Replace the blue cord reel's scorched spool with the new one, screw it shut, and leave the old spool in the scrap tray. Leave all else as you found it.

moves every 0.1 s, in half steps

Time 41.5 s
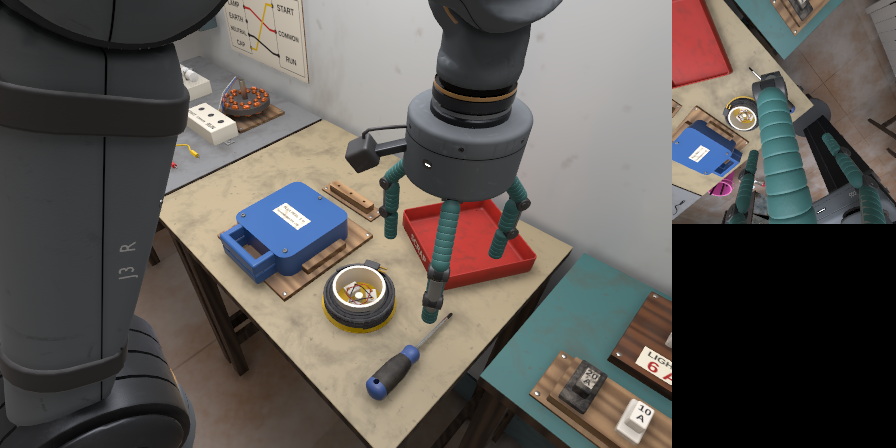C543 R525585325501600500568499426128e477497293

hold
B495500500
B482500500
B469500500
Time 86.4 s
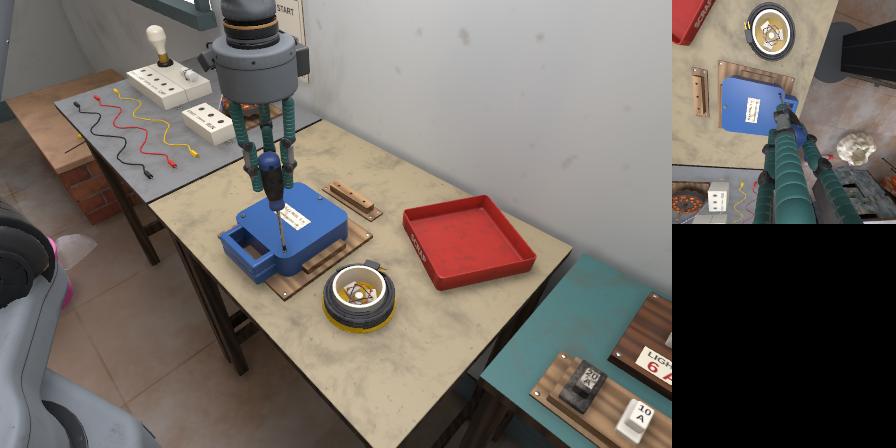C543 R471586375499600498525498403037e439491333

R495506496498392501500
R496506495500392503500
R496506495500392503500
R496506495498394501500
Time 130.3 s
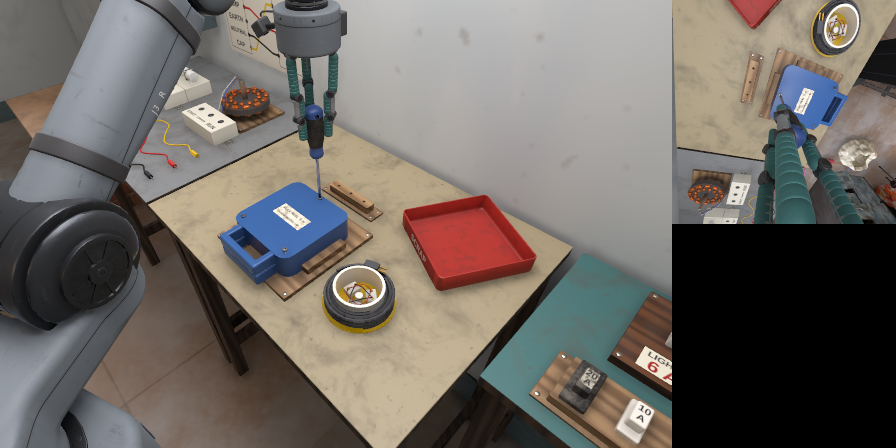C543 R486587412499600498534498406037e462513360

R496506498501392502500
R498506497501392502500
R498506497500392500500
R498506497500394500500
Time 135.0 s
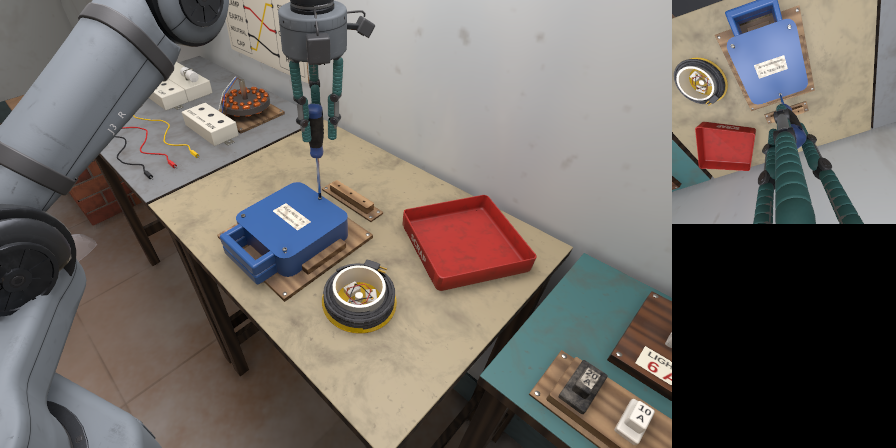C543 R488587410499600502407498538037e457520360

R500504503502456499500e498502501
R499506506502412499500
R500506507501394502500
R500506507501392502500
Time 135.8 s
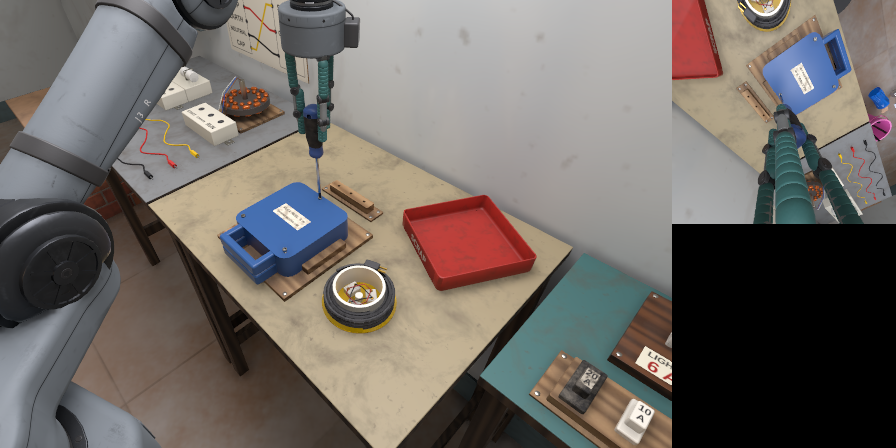C543 R487587412498600499448498415037e461517361

R495506504501390502500
R494506502501392502500
R496506501501392502500
R494506499501392502500
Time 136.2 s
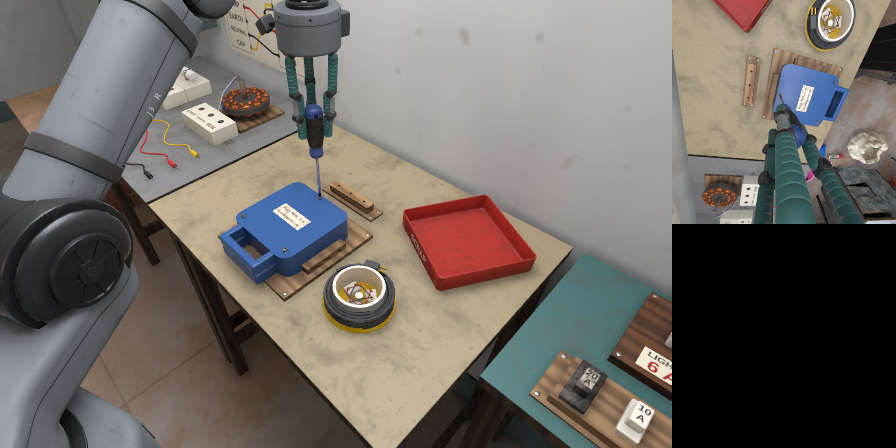C543 R486586412499600498524498403037e461515361

R496506498501392502500
R496506498501392502500
R496506498500392500500
R498506497500390500500
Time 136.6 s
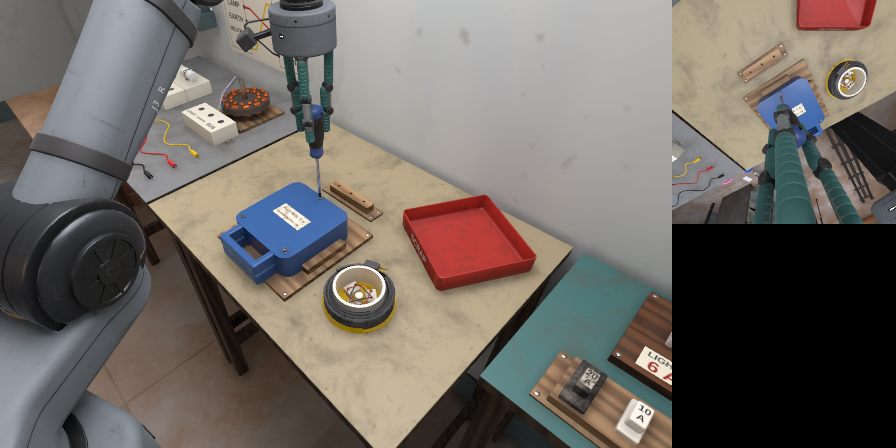C543 R485586411501600498587498450037e461511359

R499506496501390502500
R501506494501392502500
R501506494500394500500
R502506496500392500500
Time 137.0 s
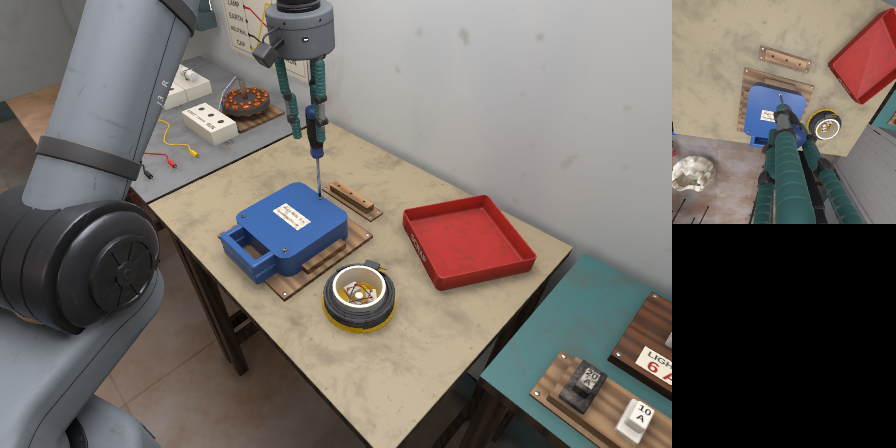C543 R485586410503600500596498527037e462508356

R503506498498392501500
R505506496498392501500e502496493
R505506496500392500500
R503504498500402500500
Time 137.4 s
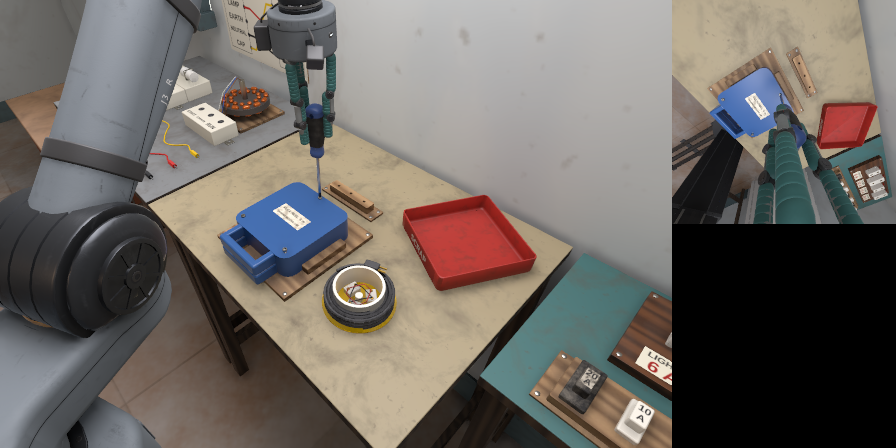C543 R486586409502600501548498587037e463506354

R502496499500444500500
R500490500500496500500
R498488501500552500500
R495494504499594498500
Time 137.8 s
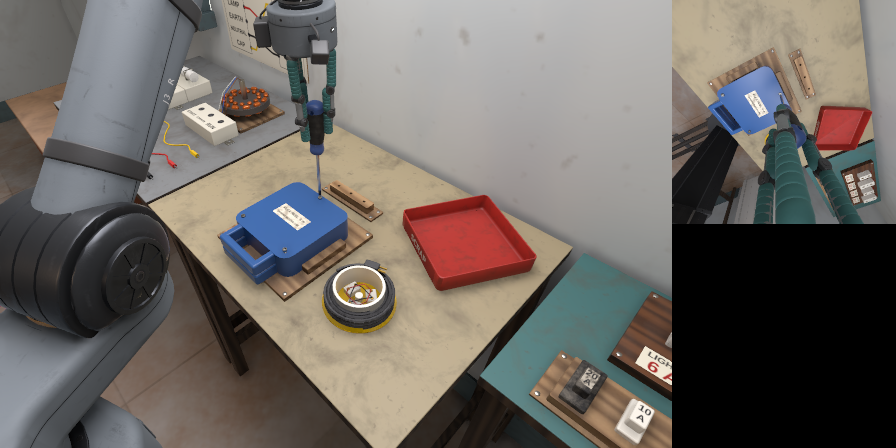C543 R486585409502600501558498581037e463506354

R496500505497612500500
R496500505498614501500
R498500507500614500500
R499498506499612498500
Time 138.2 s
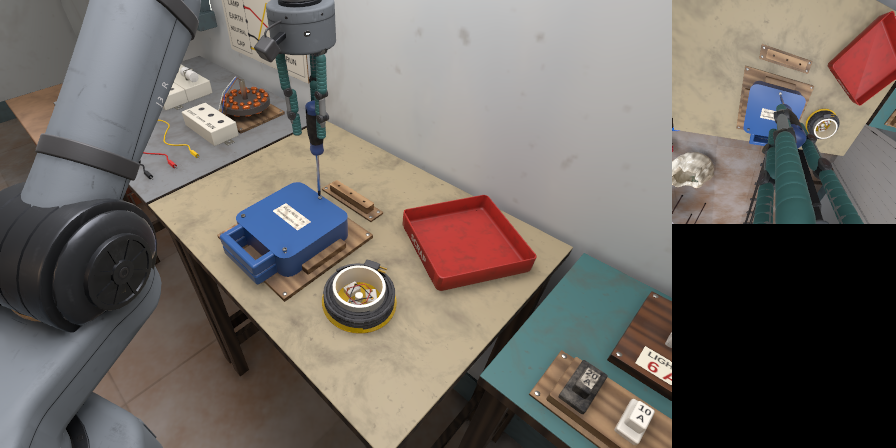C543 R485585410502600498600499509037e462509357

R499500506499614498500
R502502506499614498500
R502500506499612498500
R504500505500612500500
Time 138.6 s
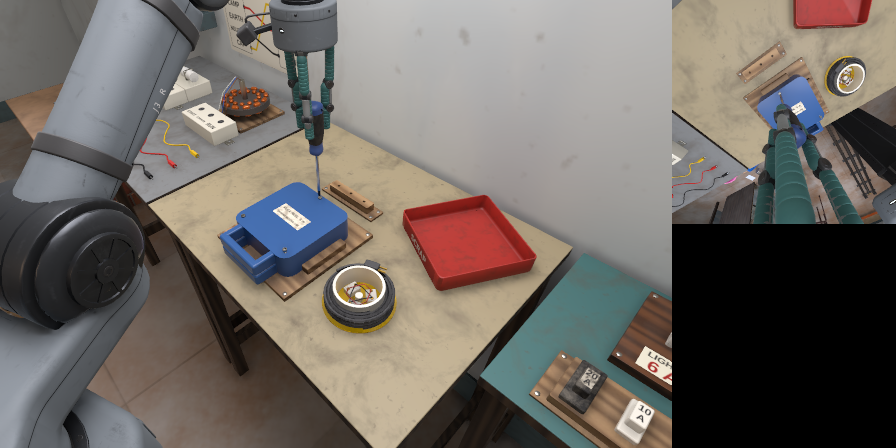C543 R485585411500600497572498431037e462512360

R505500504502614499500
R507500502499612498500
R507498502499612498500
R507500502499614498500e494516505
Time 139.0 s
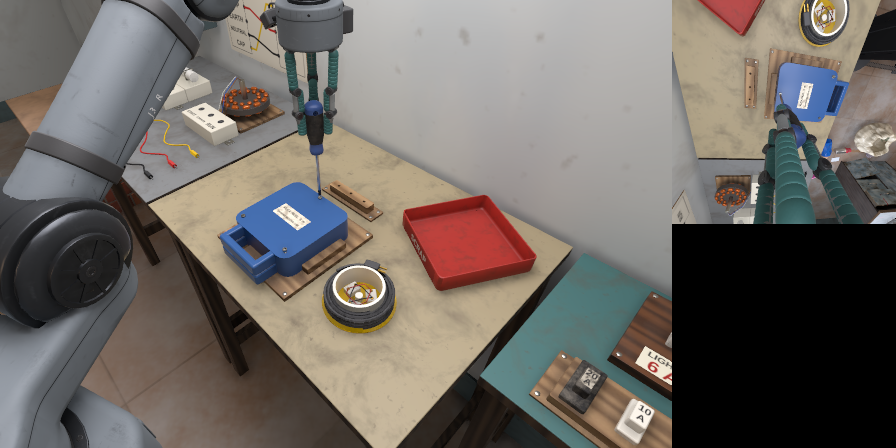C543 R487585412498600499495498400037e462515361

R504500499499614498500
R505500496499612498500
R505500496500614500500
R505500496500614500500
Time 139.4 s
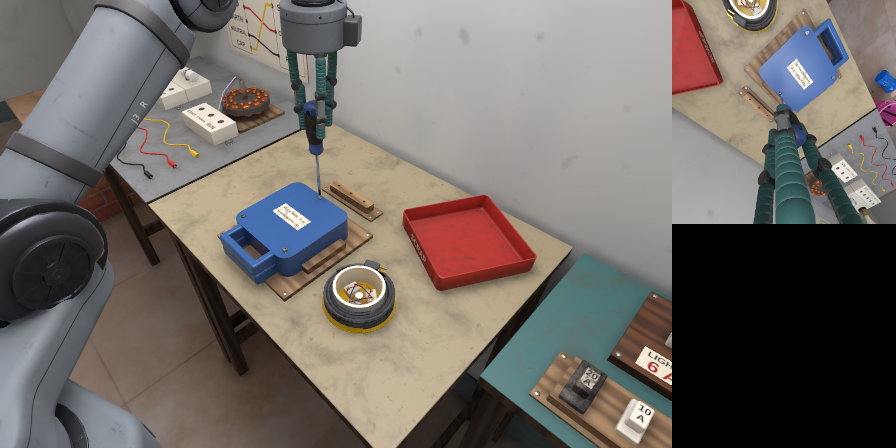C543 R488585411497600501421498438037e460517361

R504500495497614500500e490518500
R501500494497614500500
R500500493497614500500
R500500493497606500500
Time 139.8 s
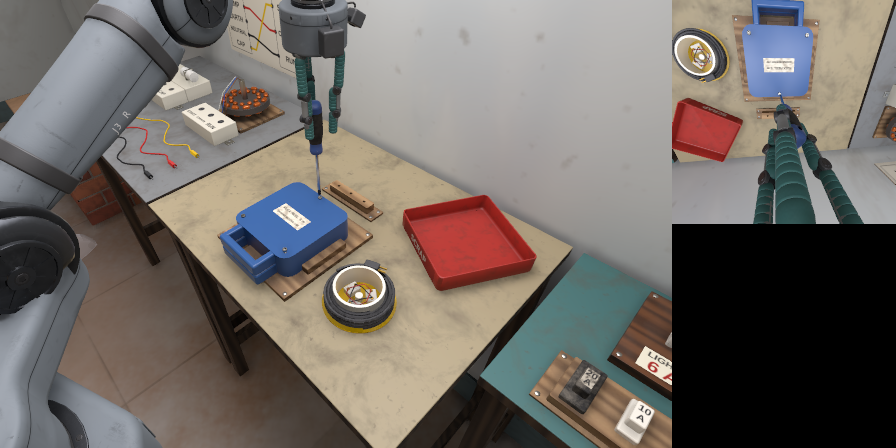C543 R488585410498600502402498518037e458520360

R499504496499568498500
R499508498500524500500
R500508500
R502508499
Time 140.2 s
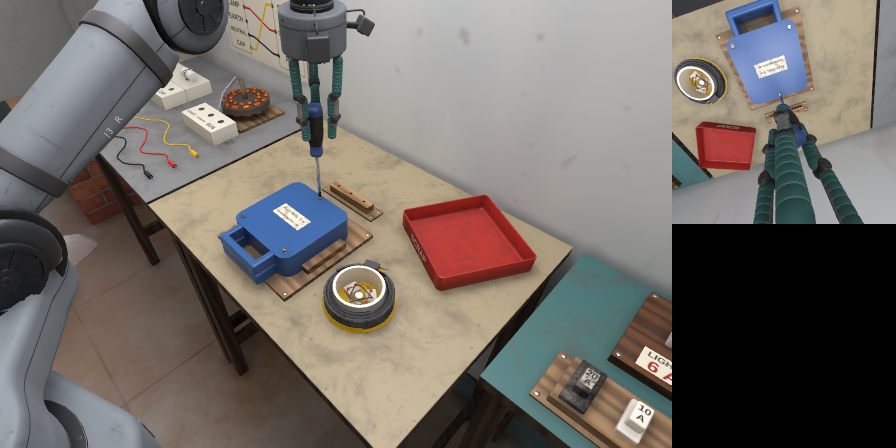C543 R488586410499600502407498537037e457522360

R501506502500500500500
hold
hold
hold
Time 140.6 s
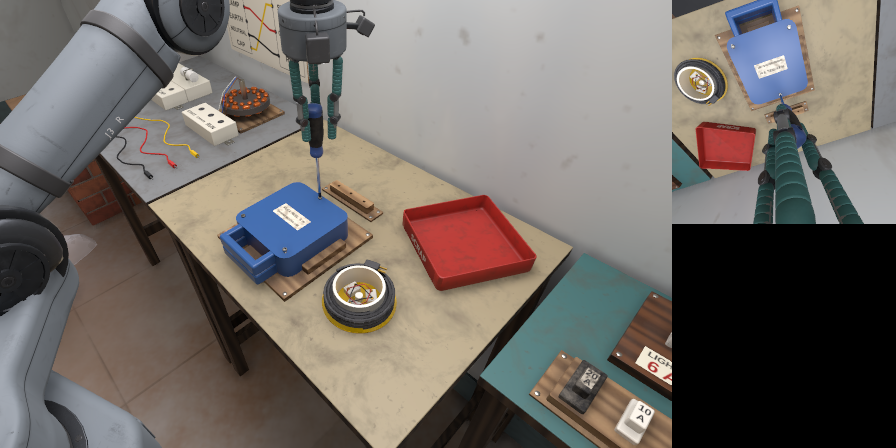C543 R488586410499600502407498538037e457522360

hold
hold
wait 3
R501504504500454500500
R502506506502410499500
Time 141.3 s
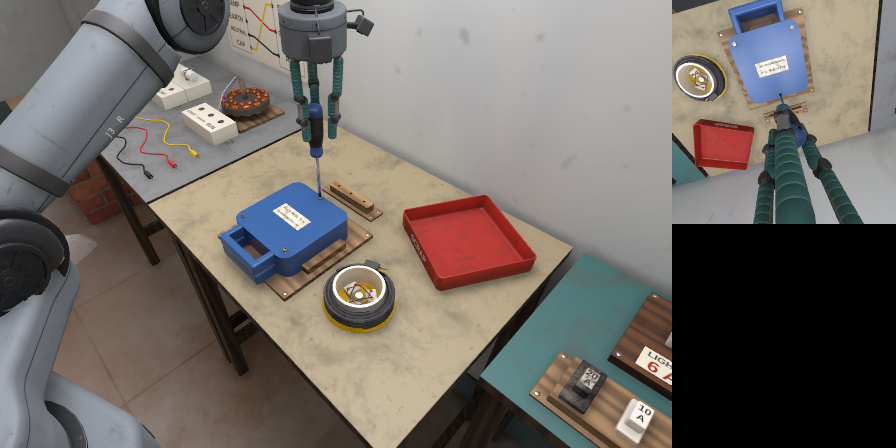C543 R488586410499600502403498526037e457522361

R502506506501394502500
R500506507501394502500
R498506507501392502500e510492503
R496506505503394500500
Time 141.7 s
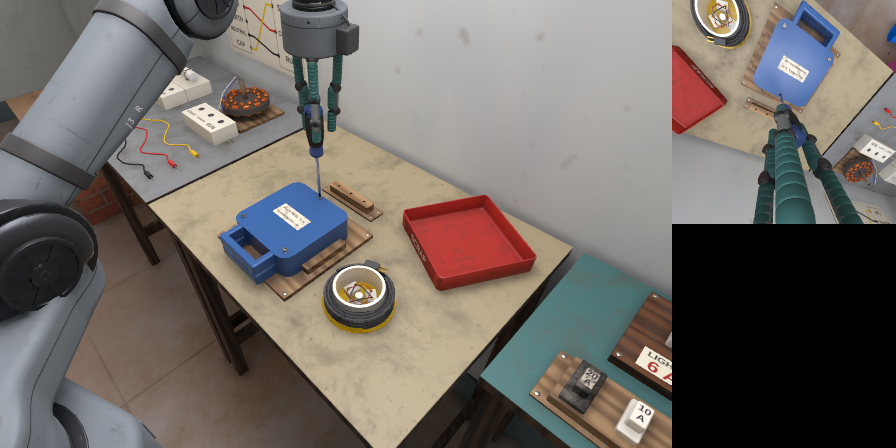C543 R488586411497600500414498450037e460519361

R496506505503392500500
R496506505500392500500
R495506504501392502500
R496506501501392502500
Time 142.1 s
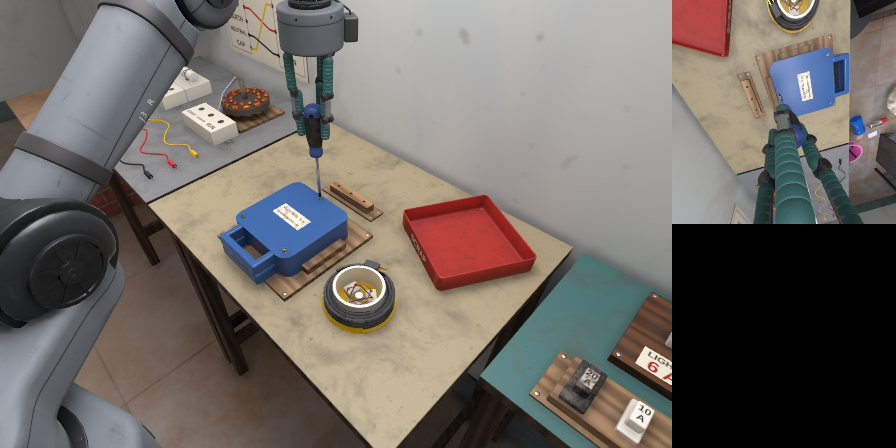C543 R487586412498600498476498403037e461516362

R496506501501392502500
R496506501500392500500
R494506499501392502500
R496506498501392502500
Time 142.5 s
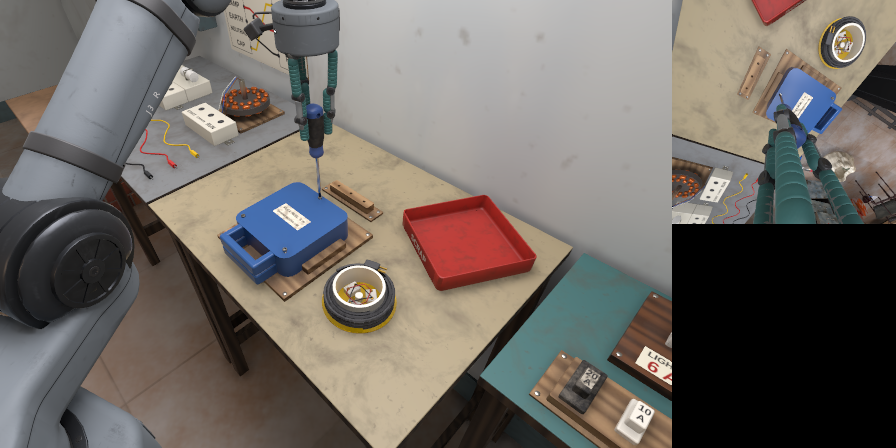C543 R486586412500600498553498415037e461513361

R498506497501392502500e495490494
R498506497500392500500
R498506497500392500500
R499506496500392500500
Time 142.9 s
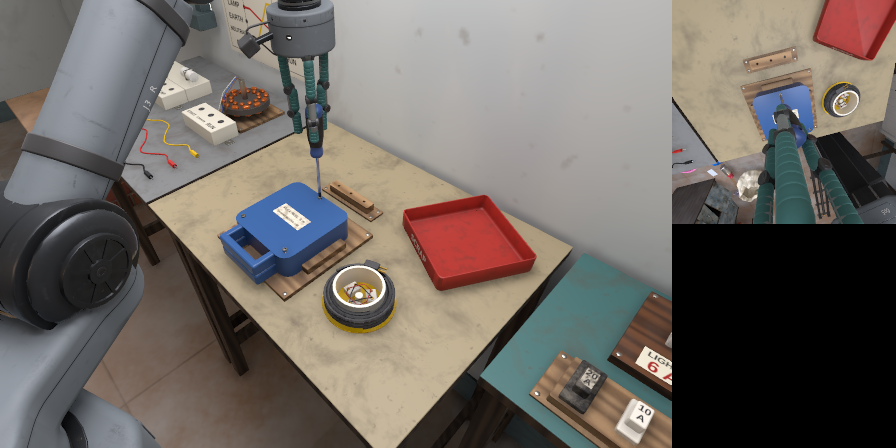C543 R485586411502600498598498478037e460510359

R501506494501394502500
R504506495501394502500
R503506498500394500500
R503506498500392500500
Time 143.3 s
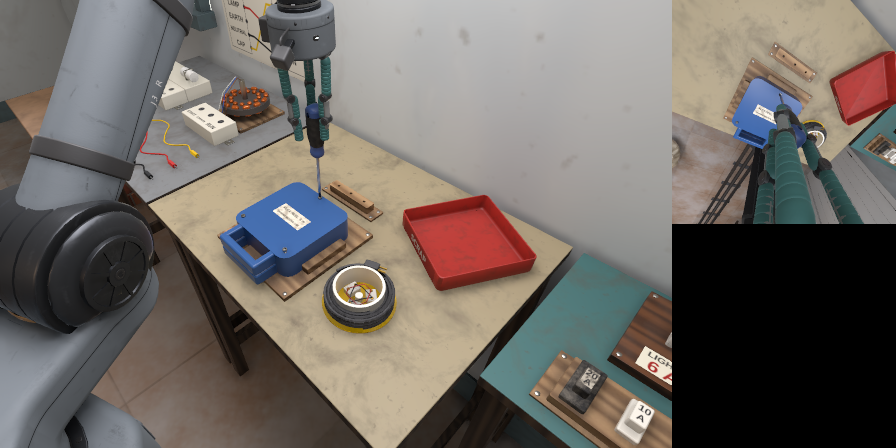C543 R485586409502600500584498554037e462507356

R505506496500392500500
R506504498500402500500
R503496500500444500500
R500488500500498500500
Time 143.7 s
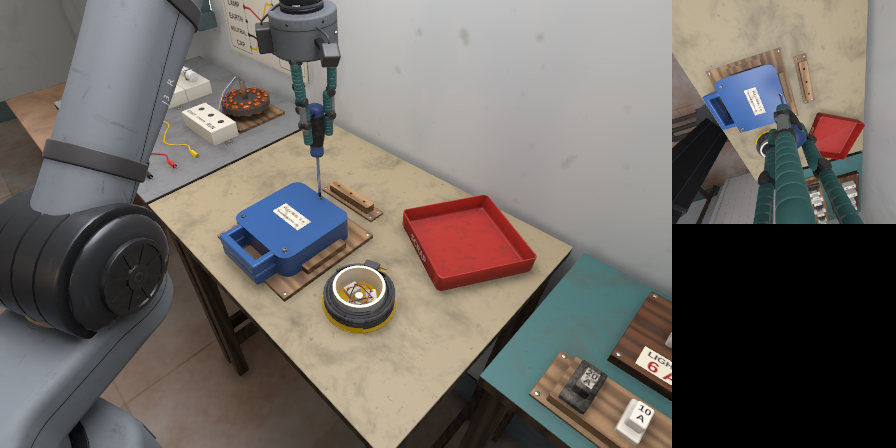C543 R486586409502600502535498594037e464506354

R497488502499554498500
R494494502499594498500
R496500505499610498500
R498500507500612500500
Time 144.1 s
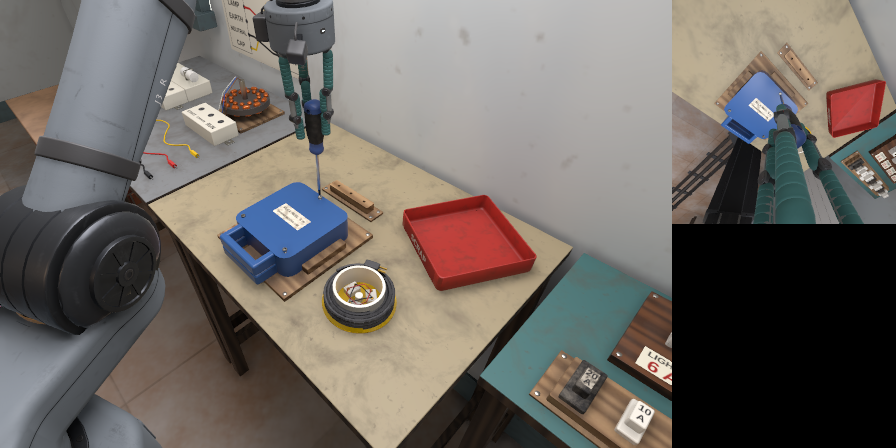C543 R486585409503600500581498559037e462507355

R498500507500614500500
R499500506500612500500
R499500506500614500500
R502500506500616500500
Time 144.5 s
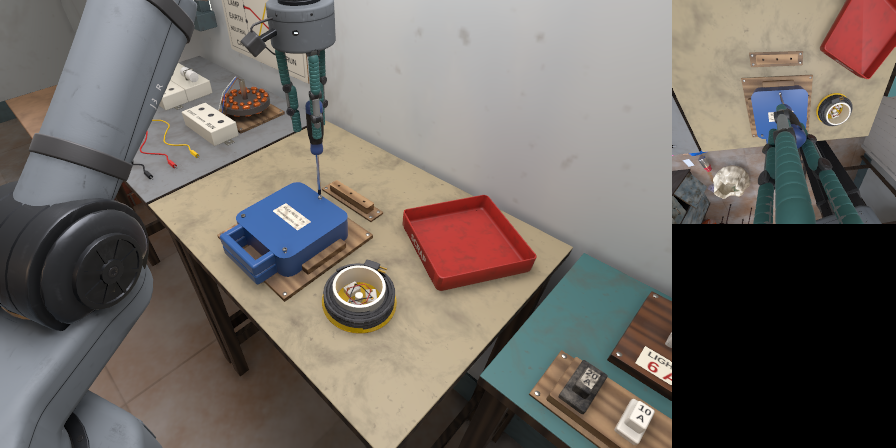C543 R485585411501600498597498477037e461510358

R504500505499614498500
R505500504497614500500
R504500505500614500500
R505500504500612500500e496518508
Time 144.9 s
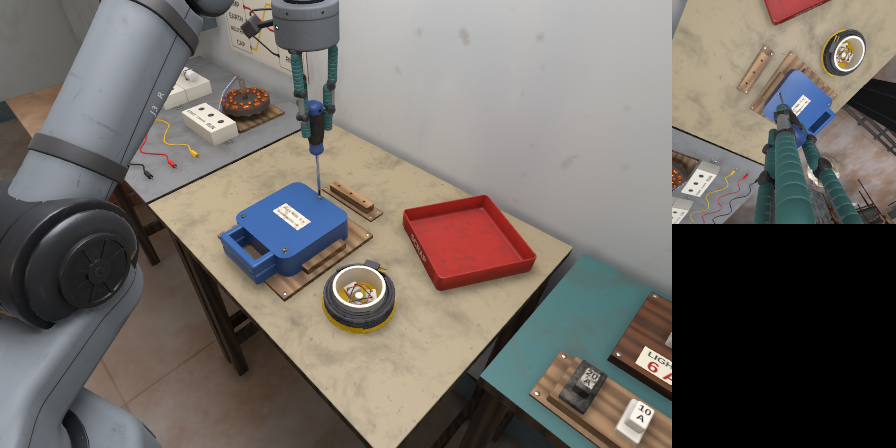C543 R486585412499600497546498411037e461514361

R507498502499612498500
R506500501499614498500
R506502498499614498500
R506500498499614498500
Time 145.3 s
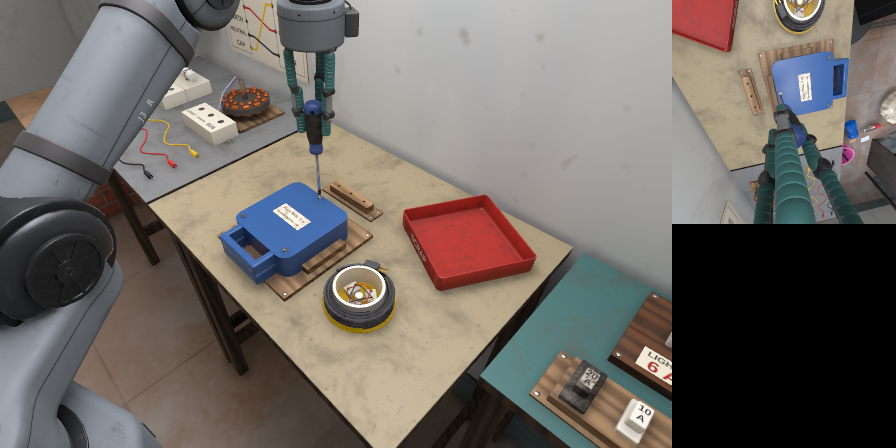C543 R487585412498600499463498407037e461517362

R505500496499614498500
R504500495497612500500e490520497
R504500495500612500500
R501500494499614498500
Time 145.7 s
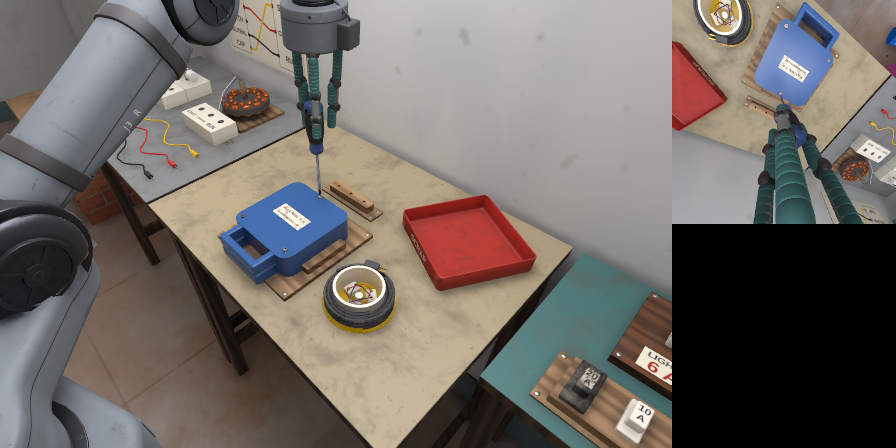C543 R488585411497600501406498466037e459521361

R500500493497614500500
R498500494497606500500
R499504496498566501500
R499508498500524500500
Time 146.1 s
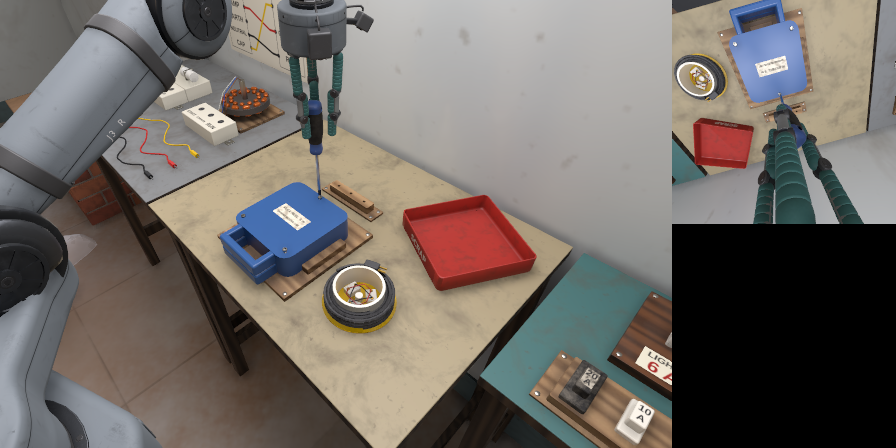C543 R488585410499600502407498536037e457524361

R500508500
R500508500
hold
hold
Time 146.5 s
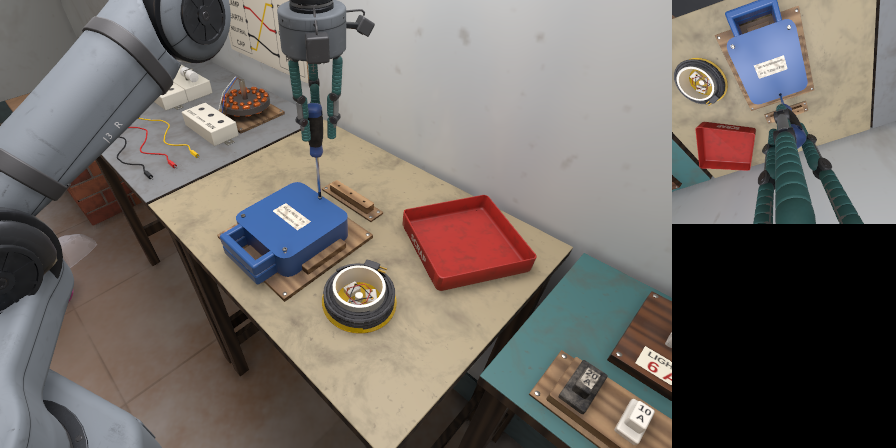C543 R488586410499600502407498538037e456524361

R501504502
hold
hold
hold
hold
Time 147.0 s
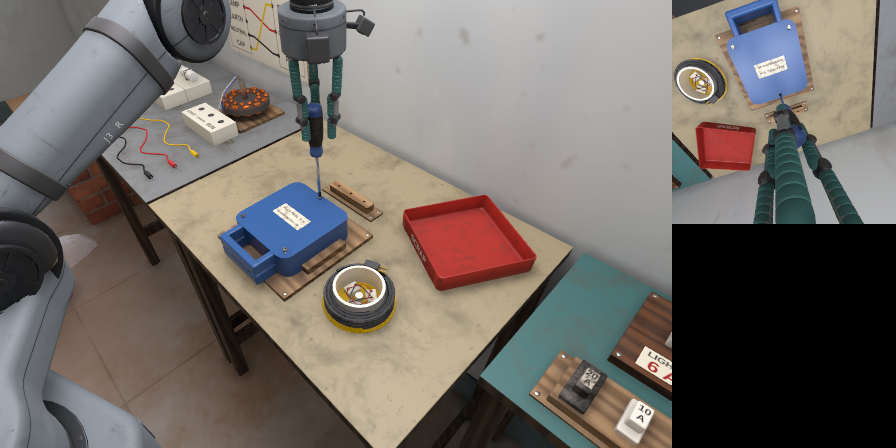C543 R488586410499600502407498538037e456524361

R502504503500454500500
R502506506500410500500
R502506506501394502500e514490505
R500506507501394502500
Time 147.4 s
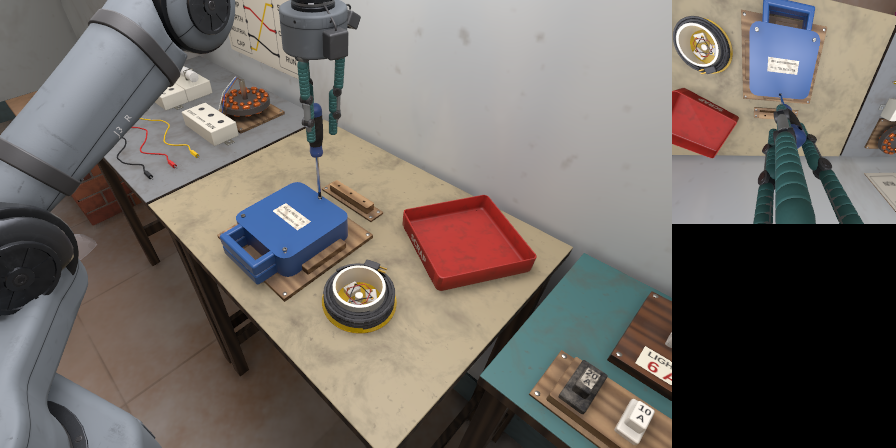C543 R488586410498600501401498487037e458522361

R498506507502394499500
R496506505502392499500
R496506505501392502500
R498506504501392502500
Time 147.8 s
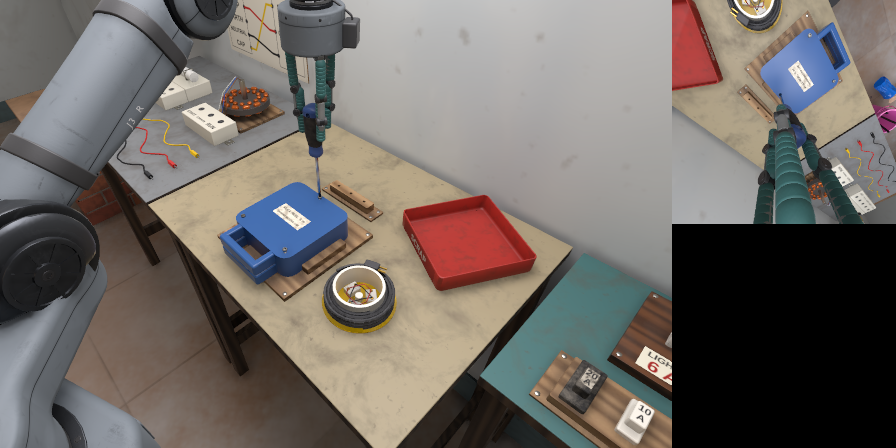C543 R487586411498600499440498420037e460519362

R497506502501392502500
R494506502501392502500
R494506502500392500500
R496506501500392500500
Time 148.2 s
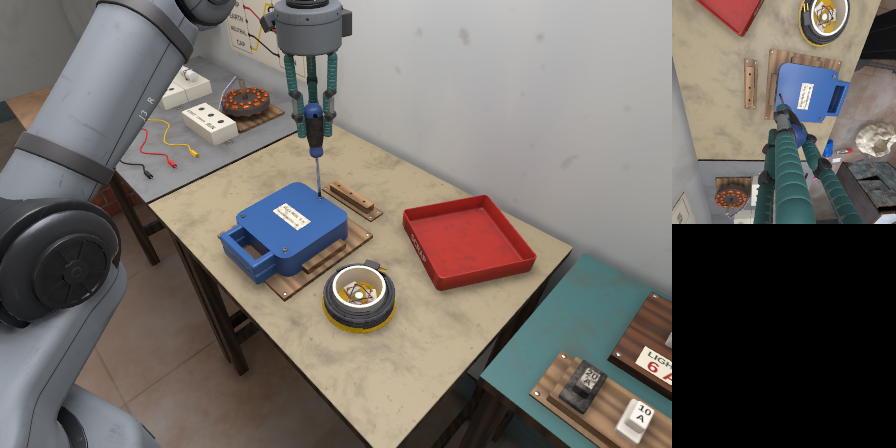C543 R486586412499600498515498401037e460516362

R496506498501392502500
R498506497501392502500e495488494
R498506497500392500500
R498506497500394500500
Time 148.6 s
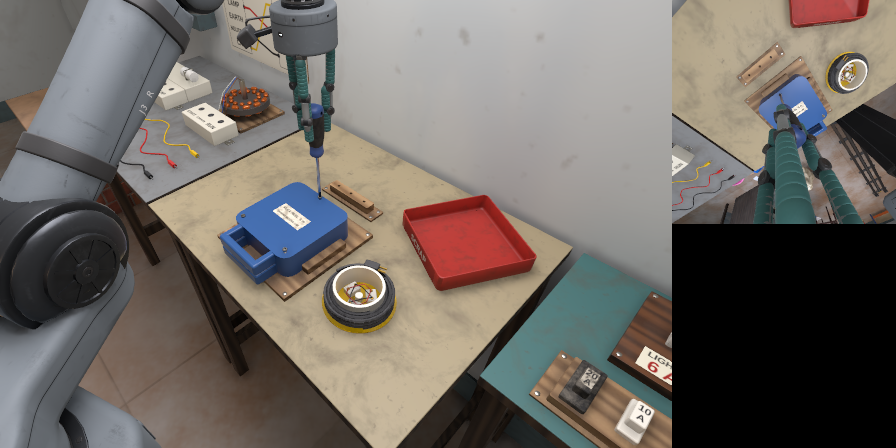C543 R485586411501600498581498442037e460513360

R499506496500392500500
R501504494501392502500
R502506496500390500500
R502506496500394500500
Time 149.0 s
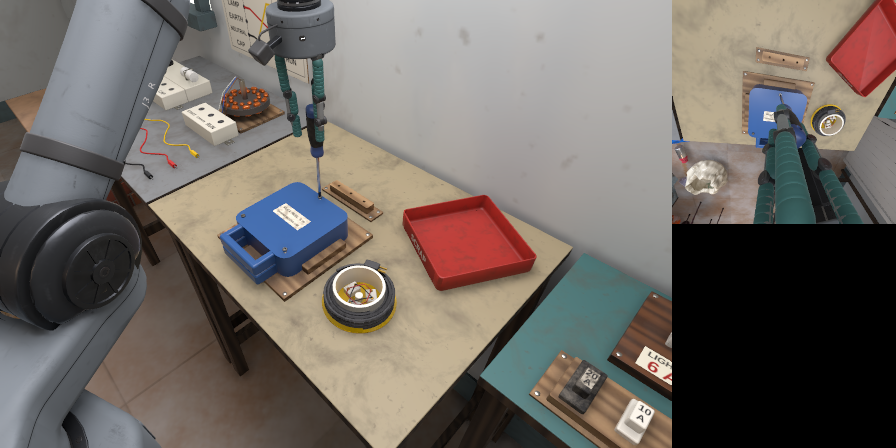C543 R485586410502600500598498518037e460508357

R502506496500392500500
R505506496500392500500
R505504496500392500500
R506504498500402500500
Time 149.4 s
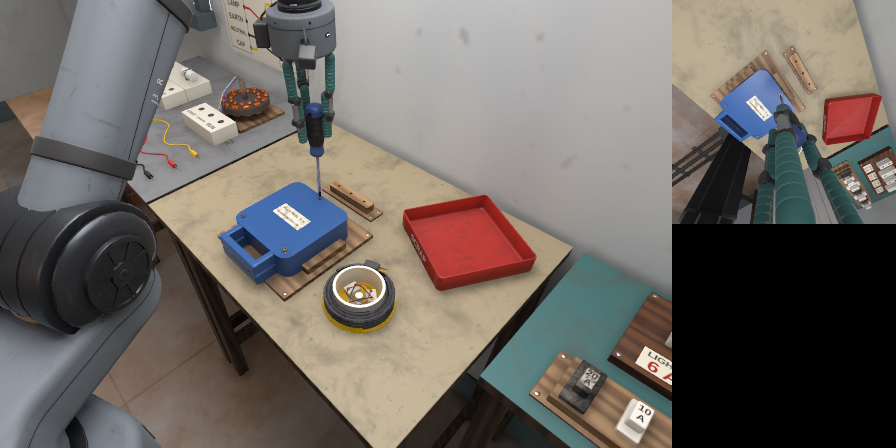C543 R486586409502600501557497582037e462506355

R503496500500442500500
R500488500500498500500
R497488502499552498500
R494494502497592500500
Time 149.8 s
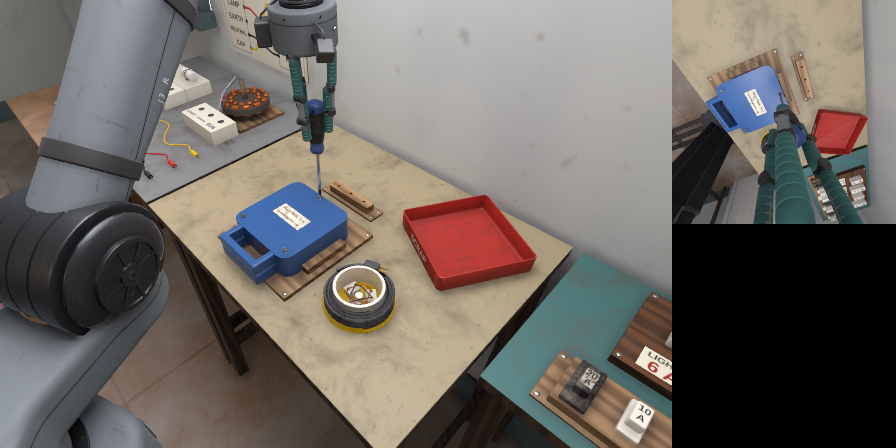C543 R486584409502600501551498586037e462506354

R496500505499610498500
R498502507500614500500
R496500505500614500500
R499498506500614500500
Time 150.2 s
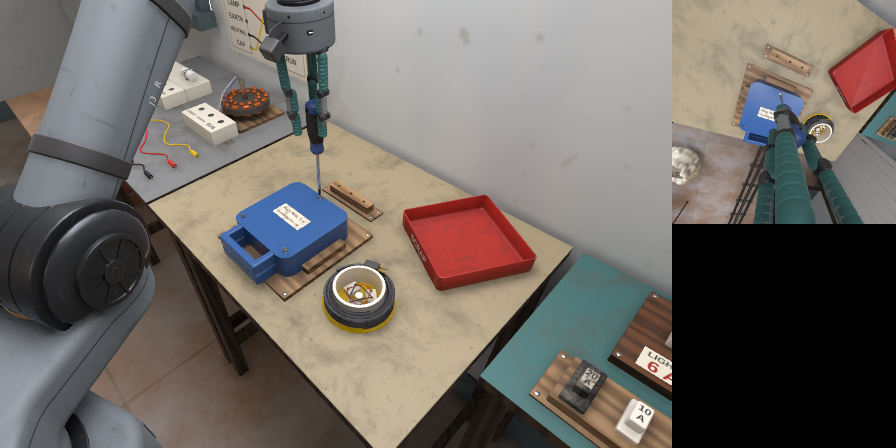C543 R485584410502600499598498520037e461508357

R500500507499614498500
R502502506499614498500
R505500506499614498500e495522514
R504498505500614500500e497524512
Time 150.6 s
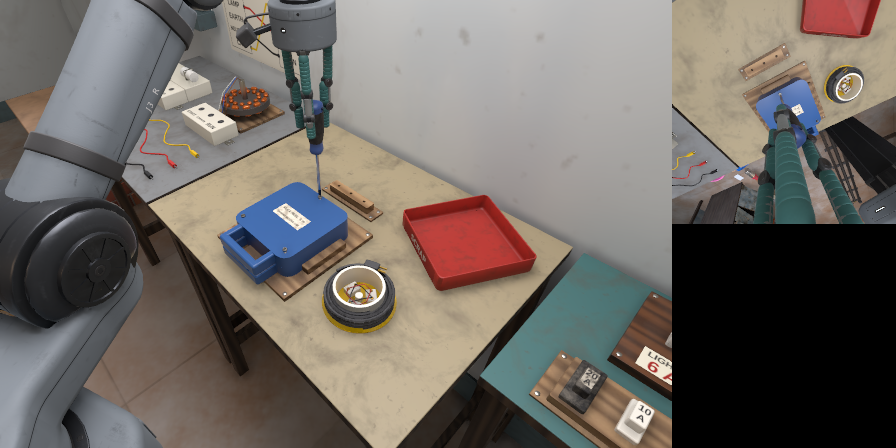C543 R486584411501600497579498439037e460513360

R504500505500614500500
R507500502499614498500
R508500501499614498500
R506500501499614498500
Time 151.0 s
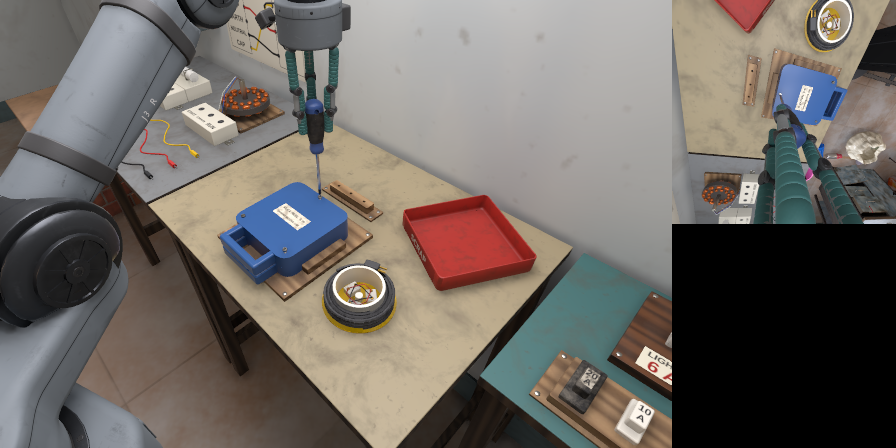C543 R487584412498600498505498400037e461517362

R504500499500612500500
R506500498499614498500
R505500496499614498500e492522503
R504500495499614498500
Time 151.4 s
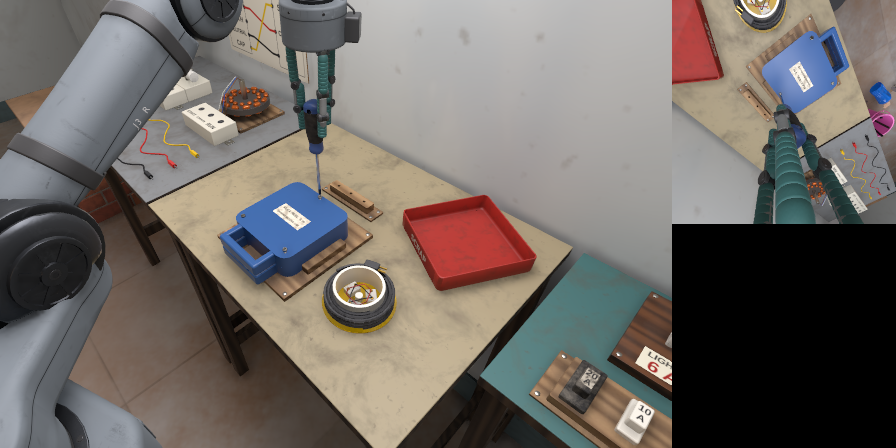C543 R488584412497600500428498431037e460521362

R501500494498614501500
R502500493498614501500
R502502493497612500500
R498502494497606500500
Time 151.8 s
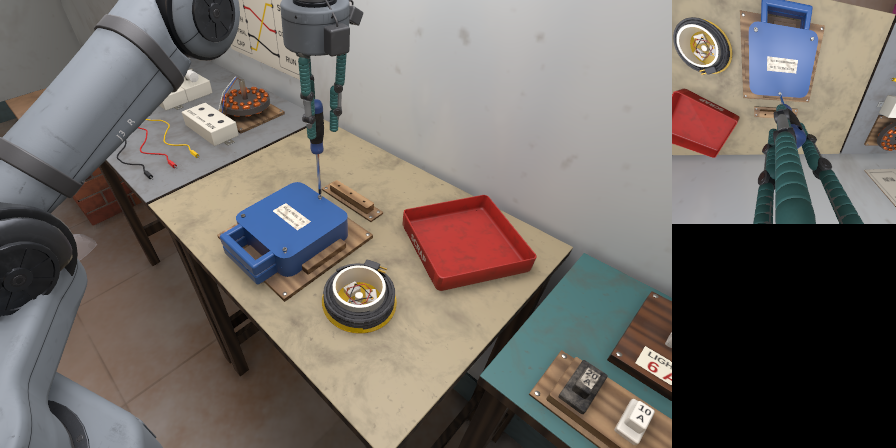C543 R489584410498600502400497508037e458525361

R498504497499566498500
R500506497499524498500
R502508499
R500508500
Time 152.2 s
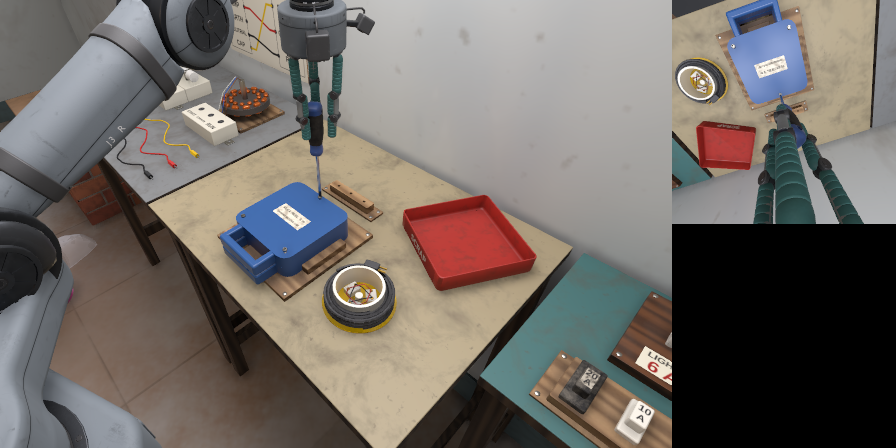C543 R488586410499600502407498538037e457527361

hold
R500504500
hold
hold
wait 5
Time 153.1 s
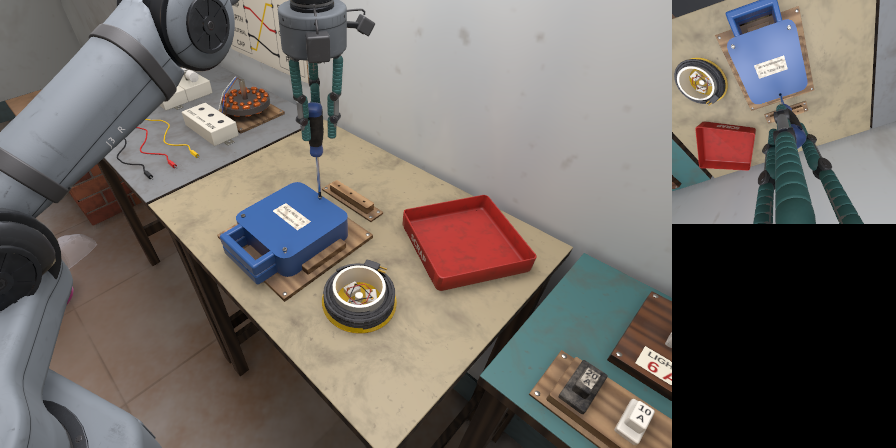C543 R488586410499600502407498538037e457527361

R501504504500456500500
R500506507500412500500e506494505
R500506507501396502500
R500506507501392502500
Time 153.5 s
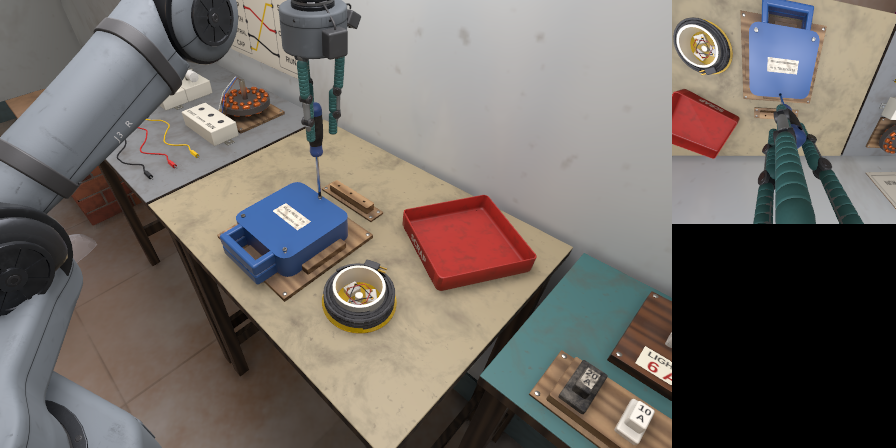C543 R488586411498600501401498488037e458525362

R499506506503390500500
R496506505503392500500
R496506505501394502500
R495506506500392500500
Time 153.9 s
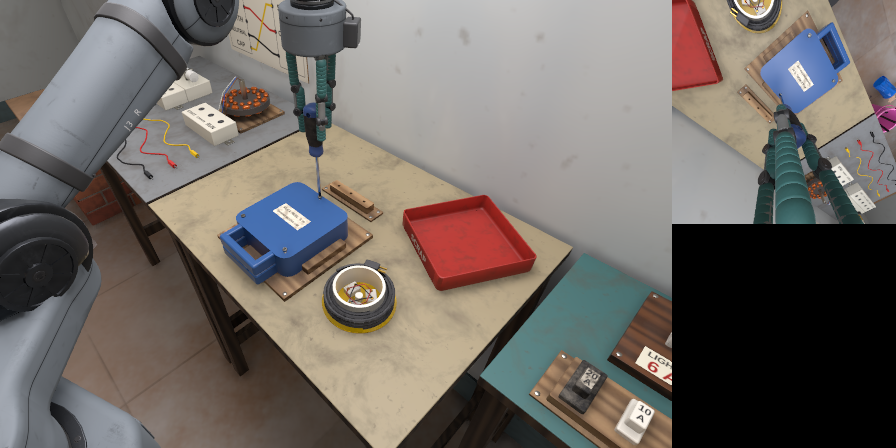C543 R488586411498600499439498421036e460521362

R495506504501390502500
R494506502501392502500
R496506501501392502500e499490498
R496506501501390502500
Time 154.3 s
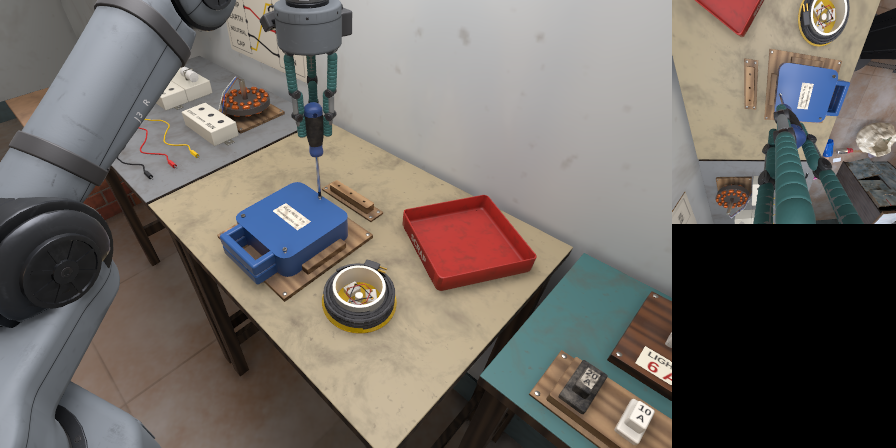C543 R486586412499600498515498401036e460517362

R494506499501392502500
R496506498500394500500
R496506498500392500500
R498506497501392502500
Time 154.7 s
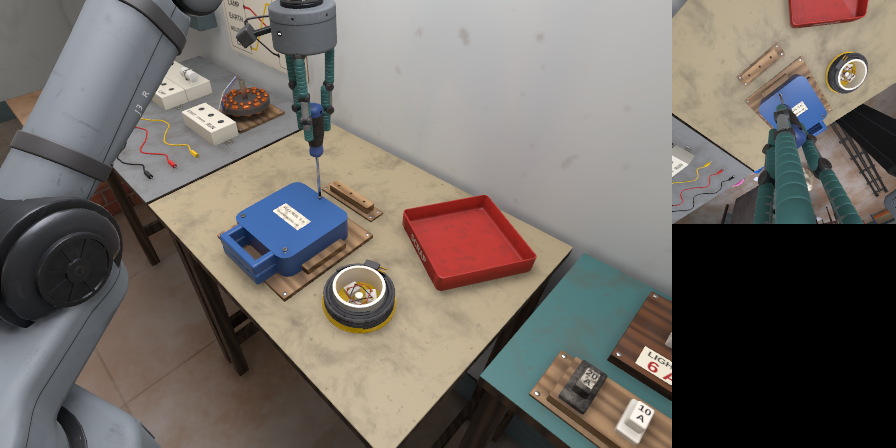C543 R485586411501600498581498441036e459513361

R499506496501392502500
R499506496501394502500
R500506497500392500500
R502506496500392500500
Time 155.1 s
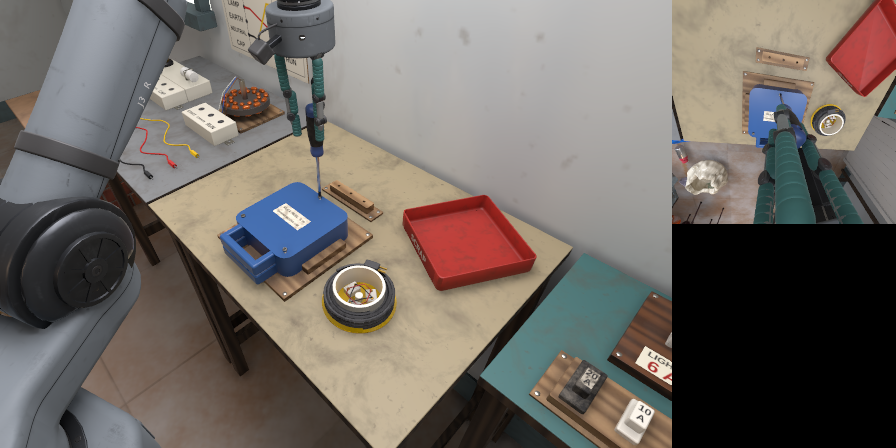C543 R485586410502600499598498518036e459509358

R502506496500392500500
R505504496500392500500
R505504496500392500500
R506504498500400500500
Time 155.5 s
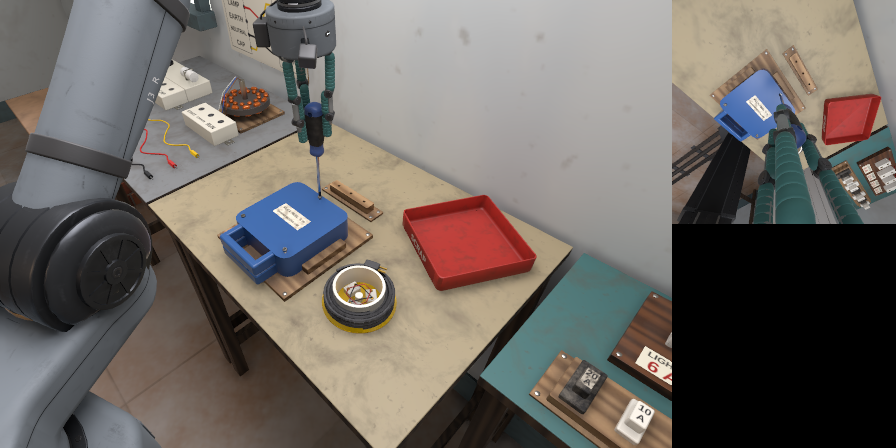C543 R486586409502600501556498583036e461506355

R503496500500446500500
R501488502500498500500
R497488502499552498500e488506507
R494494502499594498500e482510513
